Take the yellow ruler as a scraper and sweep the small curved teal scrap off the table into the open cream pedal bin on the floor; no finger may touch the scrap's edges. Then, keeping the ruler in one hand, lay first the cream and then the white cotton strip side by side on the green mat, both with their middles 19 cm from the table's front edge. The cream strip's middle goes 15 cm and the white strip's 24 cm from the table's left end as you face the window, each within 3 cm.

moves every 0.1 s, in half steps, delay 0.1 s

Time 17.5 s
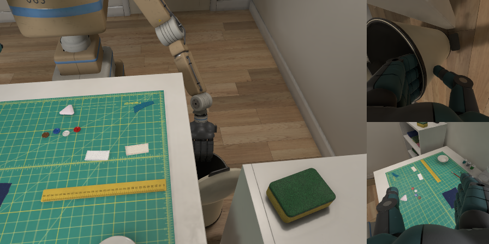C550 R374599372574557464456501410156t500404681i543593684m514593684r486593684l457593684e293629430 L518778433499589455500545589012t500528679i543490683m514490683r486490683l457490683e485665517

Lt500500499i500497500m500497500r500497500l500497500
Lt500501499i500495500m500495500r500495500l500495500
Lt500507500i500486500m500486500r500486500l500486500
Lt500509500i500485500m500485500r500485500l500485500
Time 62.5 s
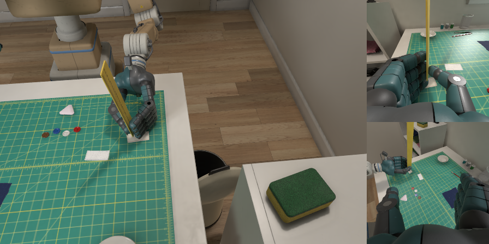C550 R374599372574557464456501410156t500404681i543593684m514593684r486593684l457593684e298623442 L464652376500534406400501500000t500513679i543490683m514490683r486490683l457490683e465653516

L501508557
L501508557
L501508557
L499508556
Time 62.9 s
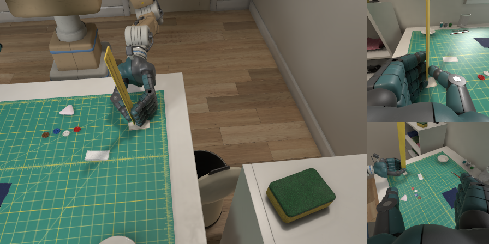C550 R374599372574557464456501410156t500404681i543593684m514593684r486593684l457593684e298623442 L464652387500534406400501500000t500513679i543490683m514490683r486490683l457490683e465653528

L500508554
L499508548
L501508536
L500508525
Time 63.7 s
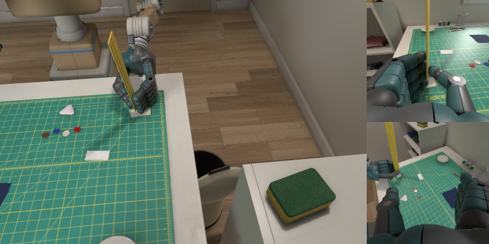C550 R374599372574557464456501410156t500404681i543593684m514593684r486593684l457593684e298623442 L463652399500534406400501500000t500513679i543490683m514490683r486490683l457490683e464651542

L501490503
L494474494502502501500
L484462478500506500500
L472466457502512501500
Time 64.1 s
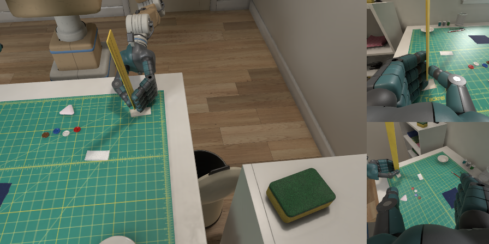C550 R374599372574557464456501410156t500404681i543593684m514593684r486593684l457593684e298623442 L463649398499536407400501501000t500513679i543490683m514490683r486490683l457490683e466651540

L459474437502516501500
L452480426499520502500
L447484422499522502500
L448486420502522501500
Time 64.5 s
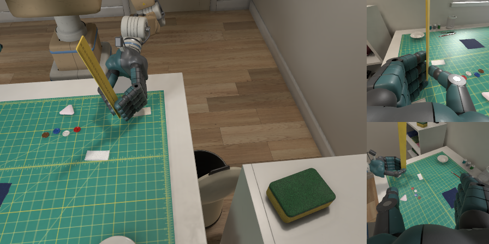C550 R374599372574557464456501410156t500404681i543593684m514593684r486593684l457593684e298623442 L452644381485536408401500516000t500513679i543490683m514490683r486490683l457490683e466653518

L447484422502520501500
L450484425500520500500
L455486431499518502500
L467490452499514502500
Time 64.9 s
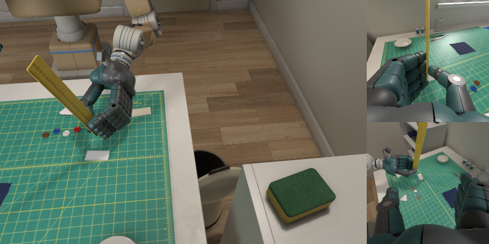C550 R374599372574557464456501410156t500404681i543593684m514593684r486593684l457593684e298623442 L441642363472537412405499530000t500513679i543490683m514490683r486490683l457490683e464650499

L480492471500508500500
L491494489500504500500
hold
hold
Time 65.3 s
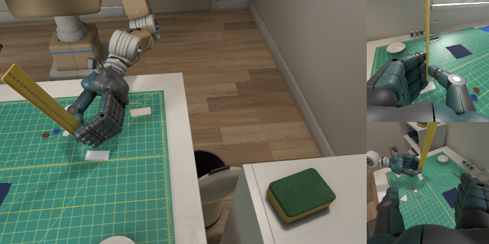C550 R374599372574557464456501410156t500404681i543593684m514593684r486593684l457593684e298623442 L438641359468537413406499534000t500513679i543490683m514490683r486490683l457490683e463649494

hold
hold
hold
L501498503
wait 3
L499514502
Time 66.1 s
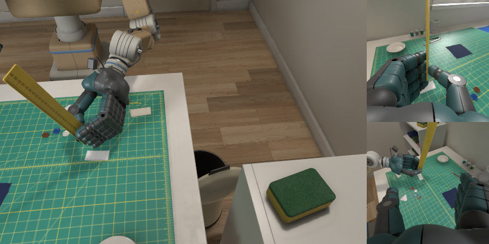C550 R374599372574557464456501410156t500404681i543593684m514593684r486593684l457593684e298623442 L438641359468537413406499534000t500513679i543490683m514490683r486490683l457490683e463649494

L498532499
L498542499
L498542499
L497534501
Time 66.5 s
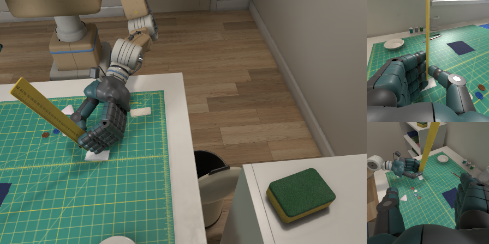C550 R374599372574557464456501410156t500404681i543593684m514593684r486593684l457593684e298623442 L438649359468537413406499534000t500513679i543490683m514490683r486490683l457490683e461650496

L499520504
L501510511
L502508520
L506508535
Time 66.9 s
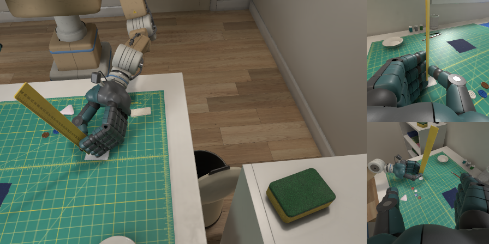C550 R374599372574557464456501410156t500404681i543593684m514593684r486593684l457593684e298623442 L437652360468536412406499534000t500513679i543490683m514490683r486490683l457490683e459651498

L508508549
L507508557
L506508561
R499496502 L508508561
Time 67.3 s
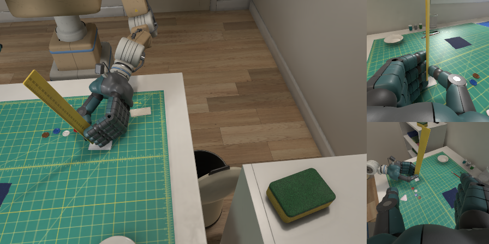C550 R374599372574557464456501410156t500404681i543593684m514593684r486593684l457593684e298623442 L438652369468536412406499534000t500513679i543490683m514490683r486490683l457490683e460653506

L508508561
L506508561
L506508561
L507508559
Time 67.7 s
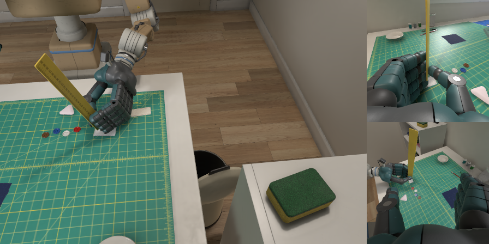C550 R373599372574557464456501410156t500404681i543593684m514593684r486593684l457593684e298623442 L440652383468536412406500534000t500513679i543490683m514490683r486490683l457490683e461654521

L507508559
L507508559
L506508554
L506508542
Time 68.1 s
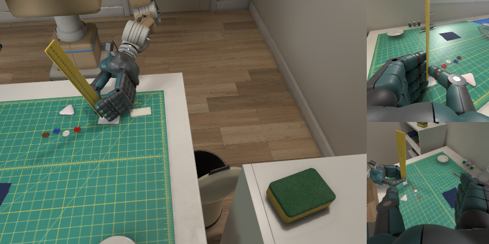C550 R374599372574557464456501410156t500404681i543593684m514593684r486593684l457593684e298623442 L441652394468536412406500534000t500513679i543490683m514490683r486490683l457490683e462653532

L504508528
hold
hold
hold
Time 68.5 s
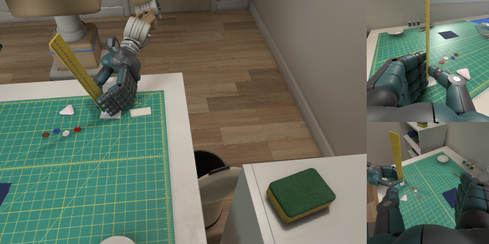C550 R374599372574557464456501410156t500404681i543593684m514593684r486593684l457593684e298623442 L441652397468536412406500534000t500513679i543490683m514490683r486490683l457490683e463653535

L502498507
L503486505
L507464498503504497500
L510440488503508490500
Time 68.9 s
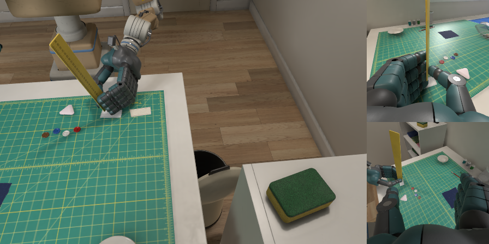C550 R374599372574557464456501410156t500404681i543593684m514593684r486593684l457593684e298623442 L441650398468537413406499534000t500513679i543490683m514490683r486490683l457490683e464652535

L521434479505514483500
L531434470507518477500
L541438463509516471500
L544444460512514470500
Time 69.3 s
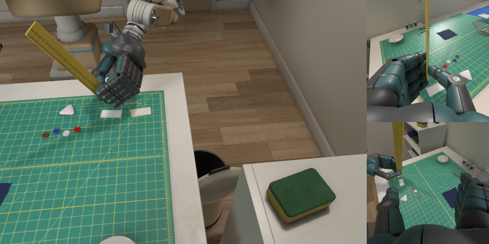C550 R374599372574557464456501410156t500404681i543593684m514593684r486593684l457593684e298623442 L448636391465548420412513546000t500513679i543490683m514490683r486490683l457490683e492640516

L544452453514512469500
L544464447514512469500
L539476443513514471500
L533488443513514471500
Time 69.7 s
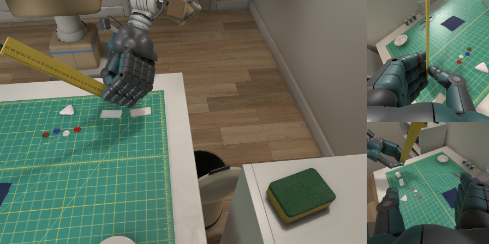C550 R374599372574557464456501410156t500404681i543593684m514593684r486593684l457593684e298623442 L458628379470564429422526557000t500513679i543490683m514490683r486490683l457490683e500628494

L528496444513516473500
L524502445511518472500
L524506445509520471500
L524510445509518471500
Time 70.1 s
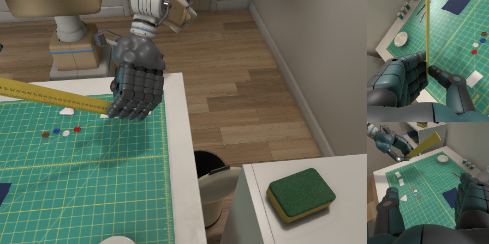C550 R374599372574557464456501410156t500404681i543593684m514593684r486593684l457593684e298623442 L464629368475575439436534568000t500513679i543490683m514490683r486490683l457490683e496624480

L528514444507518471500
L531518443508516469500
L533524441506514468500
L533530441504514468500
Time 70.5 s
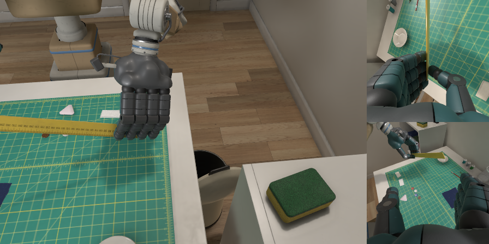C550 R374599372574557464456501410156t500404681i543593684m514593684r486593684l457593684e297623442 L472635353486584448457542580000t500513679i543490683m514490683r486490683l457490683e485618461

L532538445504514468500
L529544448505514466500
L522550457504514468500
L515550465503514471500
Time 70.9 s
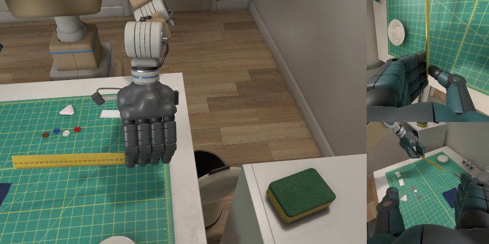C550 R374599372574557464456501410156t500404681i543593684m514593684r486593684l457593684e297623442 L478644342498588453476545586000t500513679i543490683m514490683r486490683l457490683e477614453

L509546478503510478500
L504540489500506485500
L501536496498502493500
L501532503
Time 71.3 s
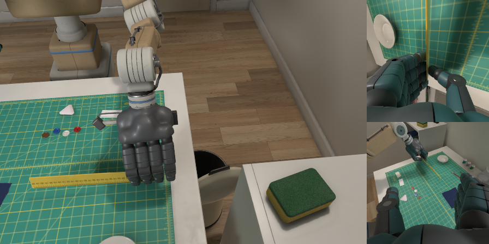C550 R374599372574557464456501410156t500404681i543593684m514593684r486593684l457593684e297623442 L480655337507589455489545589000t500513679i543490683m514490683r486490683l457490683e470614449

L499522504
L499510504
L499502504
hold
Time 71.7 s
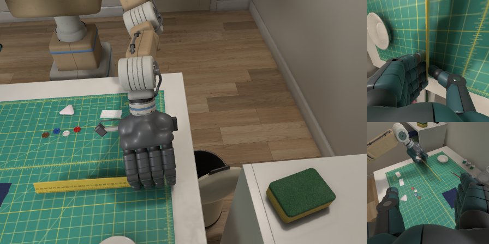C550 R374599372574557464456501410156t500404681i543593684m514593684r486593684l457593684e297623443 L480658337508589455488546588000t500512679i543490683m514490683r486490683l457490683e469615450

hold
Lt500491496i500504499m500504499r500504499l500504499
Lt500501500i500501500m500501500r500501500l500501500
Li500499500m500499500r500499500l500499500
Lt500502500i500499499m500499499r500499499l500499499
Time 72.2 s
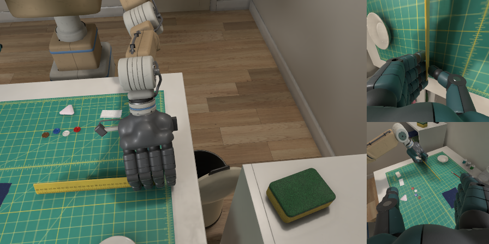C550 R374599372574557464456501410156t500404681i543593684m514593684r486593684l457593684e297623442 L480658337508589455488546588000t500513679i543489683m514489683r486489683l457489683e469615450

Lt500502500i500498499m500498499r500498499l500498499
Lt500504500i500498499m500498499r500497499l500498499
Lt500512501i500492500m500490500r500490500l500492500
Lt500517502i500490501m500488501r500488501l500490501
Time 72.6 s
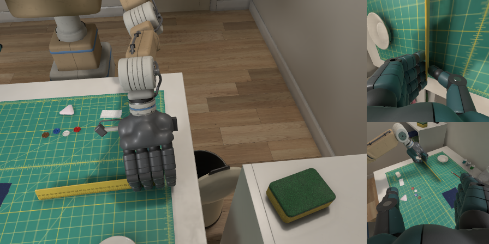C550 R374599372574557464456501410156t500404681i543593684m514593684r486593684l457593684e297623442 L480658337508589455488546588001t500513678i543487683m514487683r486487683l457487683e469615450

Lt500520502i500491501m500491501l500491501
Lt500520502r500495500
L500506506t500518503r500498500
Lt500517503
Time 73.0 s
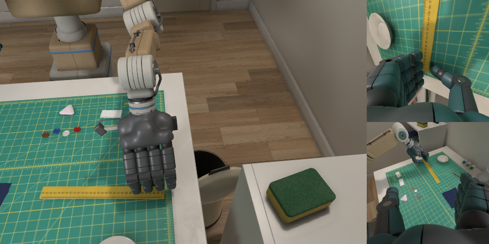C550 R374599372574557464456501410156t500404681i543593684m514593684r486593684l457593684e297623442 L480657337508589454488547588021t500523678i543476684m514476684r486476684l457476684e469615449

L501510511t500516504
L501510517t500516504
L498510525
L499510531t500515504
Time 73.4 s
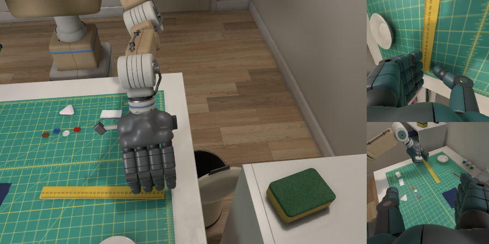C550 R374599372574557464456501410156t500404681i543593684m514593684r486593684l457593684e297623442 L480657338508588454488547588025t500527679i543476684m514476684r486476684l457476684e470616451

L499508535t500515504
L499506535
L498490533
L499468529t500512503
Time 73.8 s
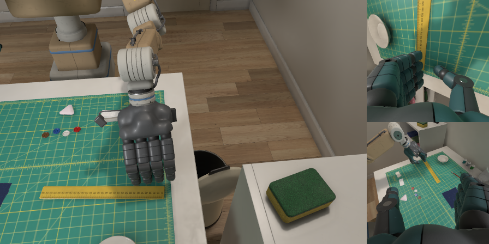C550 R374599372574557464456501410156t500404681i543593684m514593684r486593684l457593684e297623442 L479656343508588454488547588028t500530680i543476684m514476684r486476684l457476684e471620454

L500454521t500508502
L500450515t500495500
L499464510t500489498
Lt500489498
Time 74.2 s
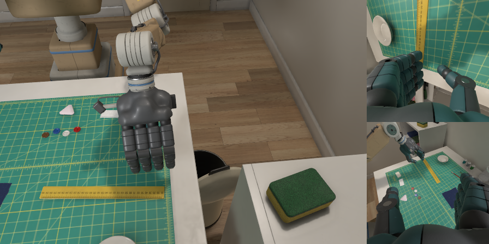C550 R374599372574557464456501410156t500404681i543593684m514593684r486593684l457593684e297623442 L479649347508589455488546588037t500539683i543476684m514476684r486476684l457476684e474620456

Lt500492498
L497496501
Lt500497499
hold
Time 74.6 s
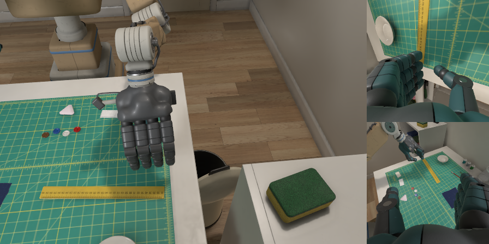C550 R374599372574557464456501410156t500404681i543593684m514593684r486593684l457593684e297623442 L479647348508589455488546588027t500529681i543476684m514476684r486476684l457476684e474619455

L499496504
L497494503
hold
hold
hold
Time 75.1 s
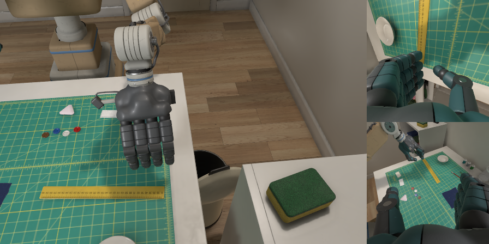C550 R374599372574557464456501410156t500404681i543593684m514593684r486593684l457593684e297623442 L479646348508589455488546588026t500528680i543476684m514476684r486476684l457476684e474619455

L508496509498500499500t500505500i500494500m500494500r500494500l500494500
L521496519494502498500t500509500i500490500m500490500r500490500l500490500
L539498535490504499500t500509500
L556496549485504500500
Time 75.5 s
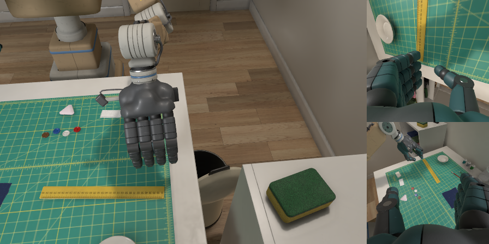C550 R374599372574557464456501410156t500404681i543593684m514593684r486593684l457593684e297623442 L483646351508587451490549586040t500534680i543468684m514468684r486468684l457468684e479622461

L571496560481504500500
L579498567479506500500
L583498570477506499500
L581496568477506499500
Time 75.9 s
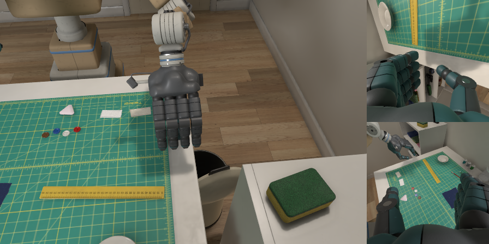C550 R374599372574557464456501410156t500404681i543593684m514593684r486593684l457593684e297623442 L498646363507579440493561579045t500537680i543466684m514466684r486466684l457466684e494625478

L581496568479508500500
L579498569479508500500
L573508567481506500500
L568520564485508500500
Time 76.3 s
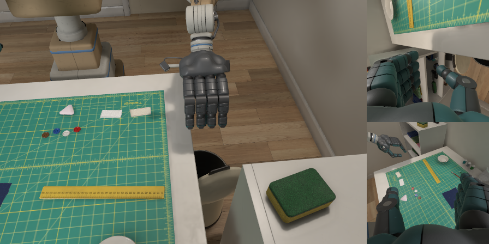C550 R374599372574557464456501410156t500404681i543593684m514593684r486593684l457593684e297623442 L516647378503568427497573568045t500537680i543466684m514466684r486466684l457466684e513616506

L557538558490510499500
L546556552496510499500
L537572549500510500500
L532580550504512499500
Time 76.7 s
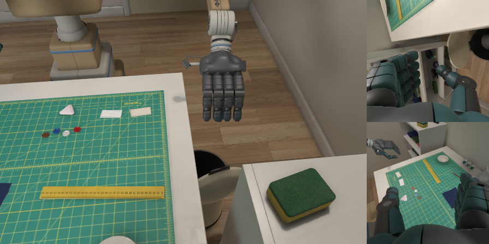C550 R374599372574557464456501410156t500404681i543593684m514593684r486593684l457593684e297623442 L529660391497564423503577564045t500537680i543466684m514466684r486466684l457466684e519608525

L530584550506512500500
L529582549506512500500
L529582549504514499500
L527584548505514497500
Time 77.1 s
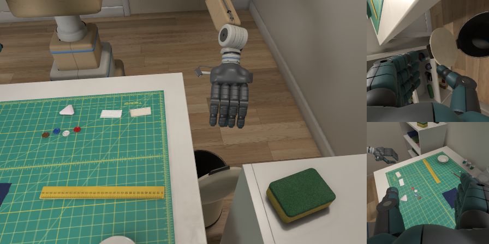C550 R374599372574557464456501410156t500404681i543593684m514593684r486593684l457593684e297623442 L536677401491567426508574566045t500537680i543466684m514466684r486466684l457466684e517612527

L519586546507510498500
L511584545509506499500
L497584543511502499500
L485586539511496497500
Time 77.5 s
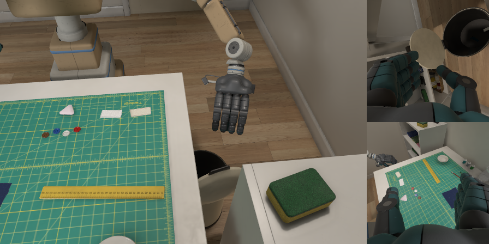C550 R374599372574557464456501410156t500404681i543593684m514593684r486593684l457593684e297623442 L539697411486571431513571569045t500537680i543466684m514466684r486466684l457466684e512620526

L475588538514494496500
L471588539514492496500
L470586536513492498500
L469588538513492498500
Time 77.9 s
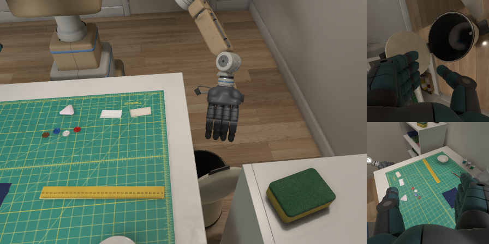C550 R374599372574557464456501410156t500404681i543593684m514593684r486593684l457593684e297623442 L533720420491578438511563577045t500537680i543466684m514466684r486466684l457466684e502631526

L470586536513492498500
L469588538513492498500
L470586536513492498500
L470586536513492498500
